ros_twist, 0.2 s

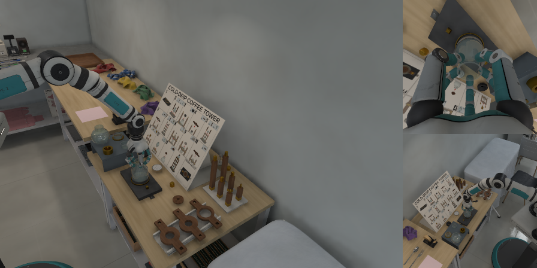R 642 251 137, 0 0 -100, -9 100 0, 43, tips 0 -30 146, 28 -9 147, 17 23 147, -17 24 147, -28 -10 147. Base. Camera 546 -853 1012, 30 79 -54, 95 -32 6

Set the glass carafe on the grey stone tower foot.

twist: {linear: {x: -0.002, y: -0.001, z: -0.045}, angular: {x: 0.01, y: 0.02, z: 0.00}}
gripper: {position: 0.028}
thumb: {thumb_x: 0.000, thumb_y: 0.000, thumb_z: 0.000}
index: {index_x: 0.000, index_y: 0.000, index_z: 0.000}
middle: {middle_x: 0.000, middle_y: 0.000, middle_z: 0.000}
ring: {ring_x: 0.000, ring_y: 0.000, ring_z: 0.000}
little: {little_x: 0.000, little_y: 0.000, little_z: 0.000}
cmd_vel: {linear: {x: 0.000, y: 0.000}, angular: {z: 0.00}}
